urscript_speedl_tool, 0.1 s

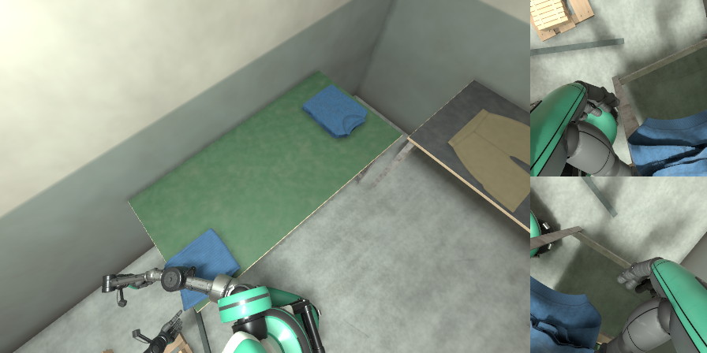R -620 1349 70, 72 53 44, -42 84 -34, 92, tips 15 -7 124, 21 100 125, 4 100 126, -12 101 122, -28 100 105. L -471 1357 -109, 43 51 75, 42 -84 34, 94, tips 15 8 124, 21 -101 125, 4 -101 126, -12 -101 122, -28 -99 105. Base. Camera 1366, -4 91 42, 100 4 0

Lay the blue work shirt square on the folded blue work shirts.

speedl(in_tool([-0.009, 0.003, 0.052, 0.30, -0.03, 0.02]), a=5) # right
rq_move(8) # right
set_thumb([0.000, 0.000, 0.000]) # right
set_index([0.000, 0.000, 0.000]) # right
set_middle([0.000, 0.000, 0.000]) # right
set_ring([0.000, 0.000, 0.000]) # right
set_little([0.000, 0.000, 0.000]) # right
speedl(in_tool([-0.030, -0.003, 0.058, -0.26, 0.00, -0.11]), a=5) # left
rq_move(0) # left
set_thumb([-0.001, 0.014, 0.000]) # left
set_index([0.000, 0.000, 0.000]) # left
set_middle([0.000, -0.010, 0.000]) # left
set_ring([0.000, -0.016, 0.000]) # left
set_little([-0.001, -0.012, -0.003]) # left
set_base([0.000, 0.000, 0.00])
